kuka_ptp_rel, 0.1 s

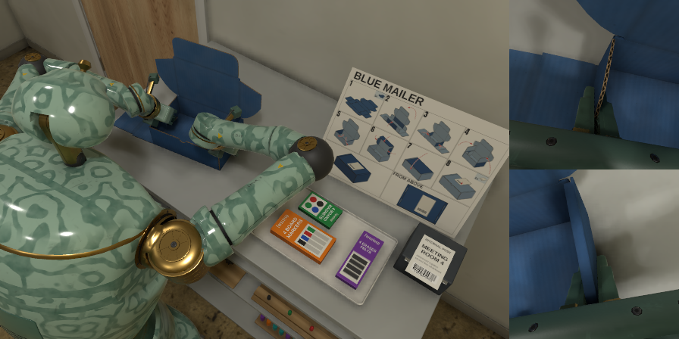R joints 122 30 -111 122 -146 87 -107, 551 -93 806, 52 3 -85, 4 -100 -1, 9. L joints 103 39 -92 124 80 -104 123, 566 134 805, 58 1 -82, 4 -100 1, 3. Torso joints 143. Base. Camera -92 -504 1701, 54 28 -80, 48 -88 2

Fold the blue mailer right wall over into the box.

R: GRIP(6.6)
L: PTP_REL {A1 0.07, A2 -0.30, A3 -0.09, A4 -0.10, A5 0.21, A6 -0.28, A7 0.10}
L: GRIP(0.0)
